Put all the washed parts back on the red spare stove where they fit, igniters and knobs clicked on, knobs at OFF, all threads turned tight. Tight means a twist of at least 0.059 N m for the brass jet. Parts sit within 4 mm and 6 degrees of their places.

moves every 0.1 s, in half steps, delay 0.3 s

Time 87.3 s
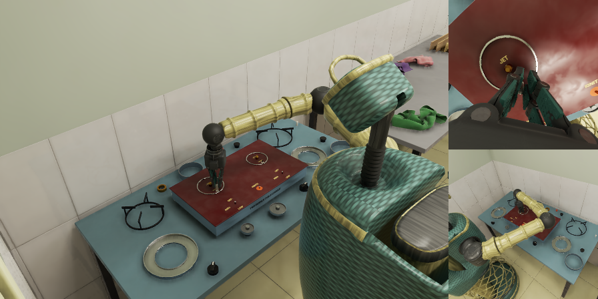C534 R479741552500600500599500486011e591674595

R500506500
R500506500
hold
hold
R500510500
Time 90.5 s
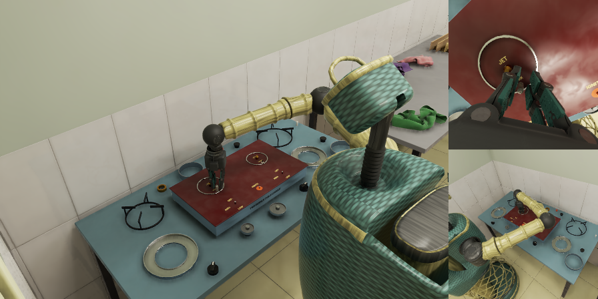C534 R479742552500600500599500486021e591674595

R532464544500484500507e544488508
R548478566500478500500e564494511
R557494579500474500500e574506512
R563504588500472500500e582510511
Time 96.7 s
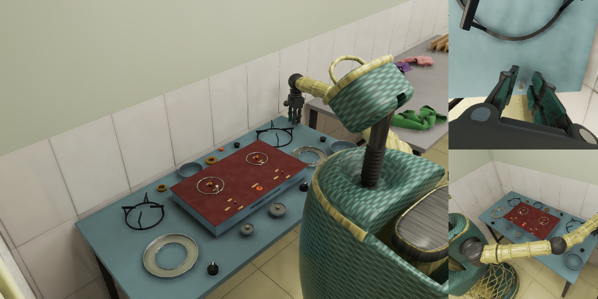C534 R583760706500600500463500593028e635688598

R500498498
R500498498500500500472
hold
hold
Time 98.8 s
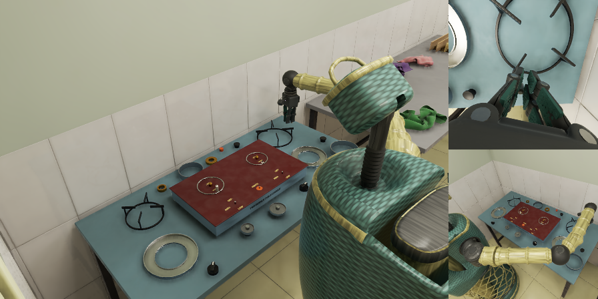C534 R570744681501600501462499593011e655680595

R446486399e510496497
R443484397e500496500
R443484397e498496500
R441484397e488494504
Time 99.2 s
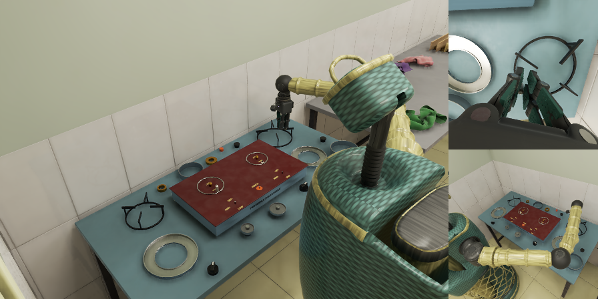C534 R559741659500600501462499593011e660678594

R443486397e486492504
R444486399e482492504
R443484397e473496508
R441482397e471492508
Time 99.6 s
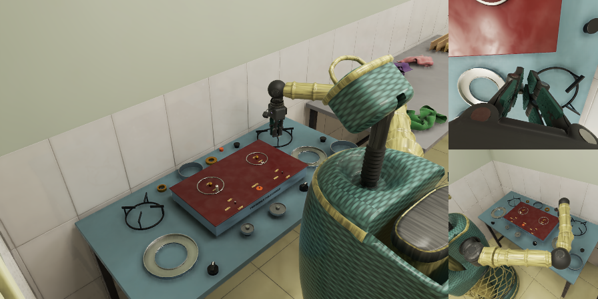C534 R548737637500600501462499593011e660677594

R442484399e467488509
R446488401e461494509
R452492414e465498509
R460500427
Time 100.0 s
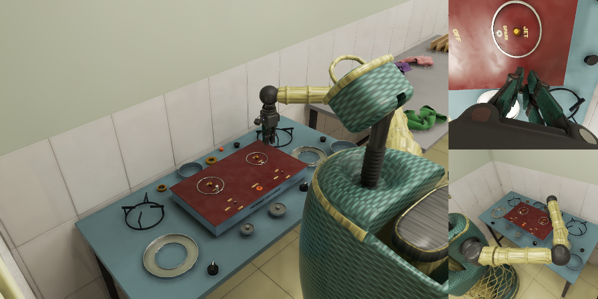C534 R537734616500600501462499593011e656675595

R473508451
R484512472
R494512489
R497508496
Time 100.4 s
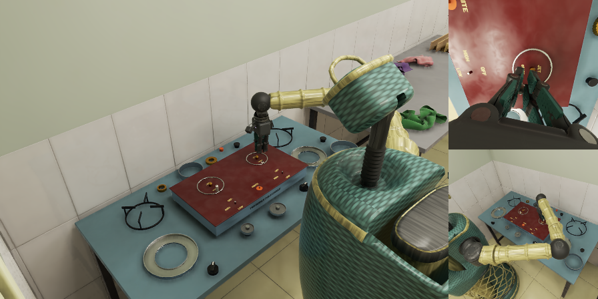C534 R528733597500600501462500593011e648674597

R500508498
R500510498
R498510500
R498510500
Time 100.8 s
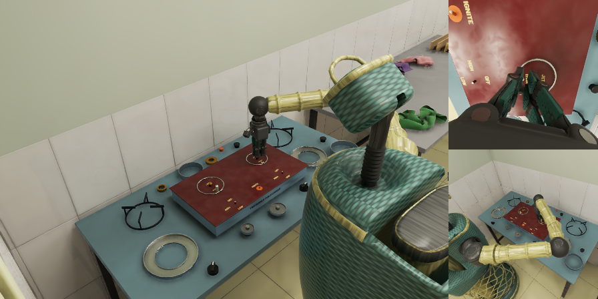C534 R526735593500600500462500593011e646674597

R500508500
R500506500
R500504498
hold
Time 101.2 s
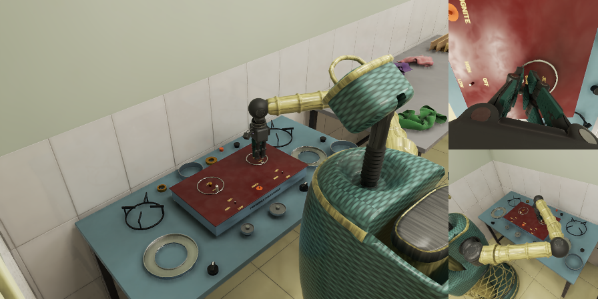C534 R525737593500600500462500593011e645675597

hold
R500500500
hold
hold
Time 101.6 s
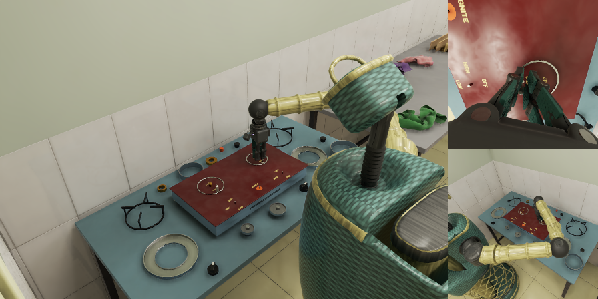C534 R526739593500600500462500593011e645675597

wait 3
R500502500e500506500
R500504502e500508500
R500506502e500506500
R500508500e500504500
R500510498e498504500
R500510498e498504500
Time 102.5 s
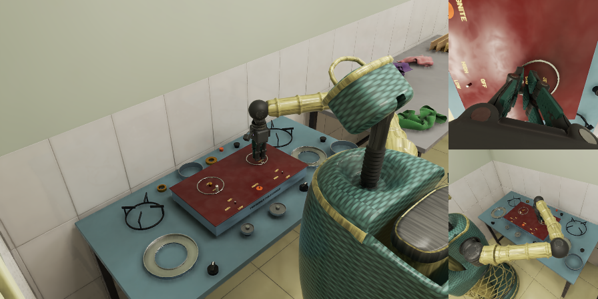C534 R526739594500600500462500593011e646676597

R500508498e498504500
R500510500e498504500
R500510500e498508500
R500510498e500506500
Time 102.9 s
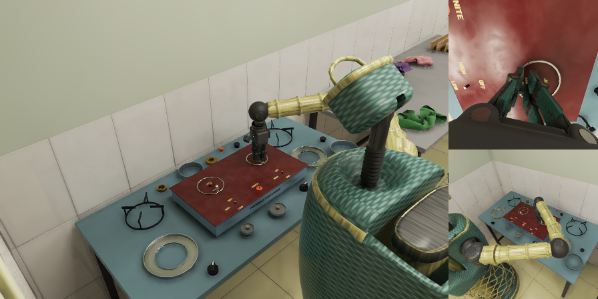C534 R526741593501600500462500593011e646677597

hold
hold
hold
R498506500
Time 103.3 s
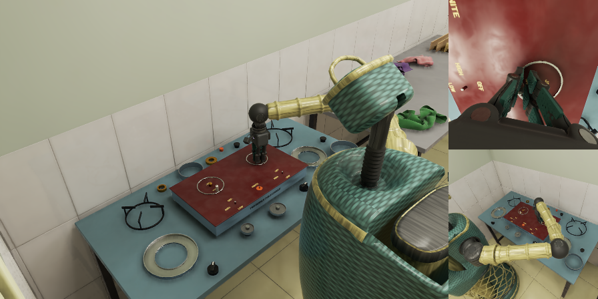C534 R526743593501600500462500593011e646678597

R498510500
R500514500
R500516500
R500516500
R500516498
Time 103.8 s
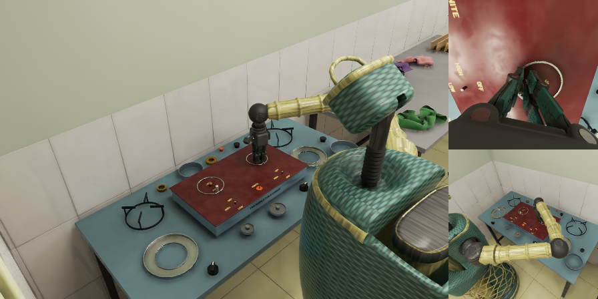C534 R526743593501600500462500593011e645678597

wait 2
R500510498
R500504498
R500500498
R500496498
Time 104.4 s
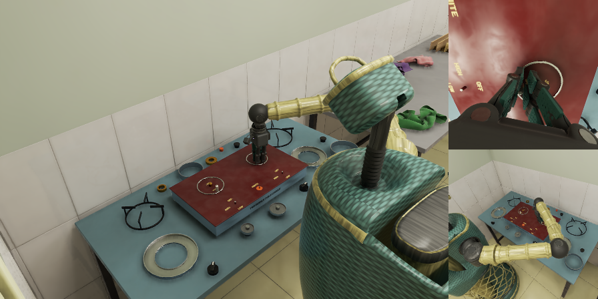C534 R526743594501600501462500593011e645678597

hold
R498494498
hold
hold
R500498498
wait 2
